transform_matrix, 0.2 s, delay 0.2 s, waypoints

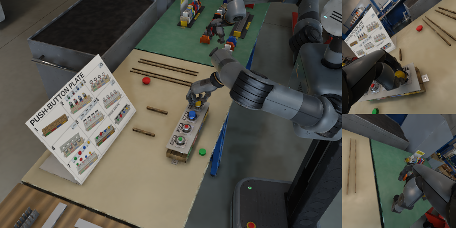R 437 -430 154, 1 -1 -100, 57 -82 1, 29, tips 17 15 108, 27 77 109, 6 44 75, -13 40 66. L 485 -39 89, 5 1 -100, -100 -4 -5, 18, tips 16 -30 123, 25 -63 124, 6 -64 124, -14 -43 57. Base. Camera 455 949 991, 10 -70 -71, -99 -14 0
right matrix: 0.822 0.569 0.014 0.437 0.569 -0.822 -0.006 -0.430 0.008 0.013 -1.000 0.154; gripper: 0.029; thumb: 0.017 0.015 0.108; index: 0.027 0.077 0.109; middle: 0.006 0.044 0.075; ring: -0.013 0.040 0.066
left matrix: 0.041 -0.998 0.047 0.485 -0.999 -0.041 0.007 -0.039 -0.005 -0.047 -0.999 0.089; gripper: 0.018; thumb: 0.016 -0.030 0.123; index: 0.025 -0.063 0.124; middle: 0.006 -0.064 0.124; ring: -0.014 -0.043 0.057
base: 0.000 0.000 0.000

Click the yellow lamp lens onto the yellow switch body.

right matrix: 0.822 0.569 0.010 0.441 0.569 -0.822 -0.006 -0.431 0.005 0.010 -1.000 0.153; thumb: 0.016 0.015 0.108; index: 0.026 0.078 0.109; middle: 0.006 0.043 0.075
left matrix: 0.042 -0.999 0.031 0.487 -0.999 -0.042 0.009 -0.038 -0.007 -0.031 -0.999 0.087; gripper: 0.020; thumb: 0.016 -0.028 0.123; index: 0.025 -0.065 0.124; middle: 0.006 -0.066 0.124; ring: -0.013 -0.042 0.057
base: 0.000 0.000 -0.001
